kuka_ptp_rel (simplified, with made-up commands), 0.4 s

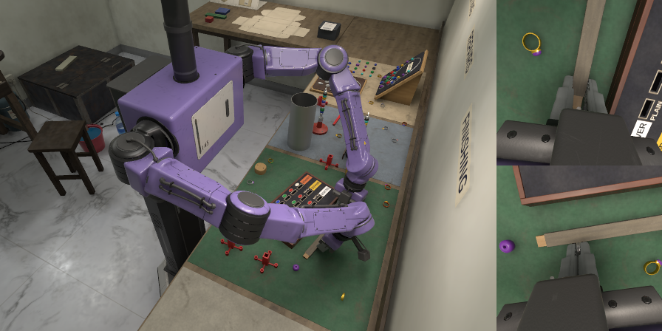R joints 85 6 63 61 -38 -85 -96, 500 -14 31, -29 7 -95, 22 98 1, 5. L joints 96 31 48 86 -49 -52 -51, 512 138 17, -6 -25 -97, -97 22 0, 19. Torso joints 799. Base. Camera 563 -606 930, -34 62 -70, 88 47 -1

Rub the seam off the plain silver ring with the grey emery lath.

R: PTP_REL {A1 1.08, A2 3.79, A3 -0.98, A4 3.91, A5 1.40, A6 0.57, A7 -1.26}
R: GRIP(0.0)
L: PTP_REL {A1 0.23, A2 -0.56, A3 -0.12, A4 0.08, A5 -0.13, A6 -0.01, A7 0.71}
L: GRIP(0.0)
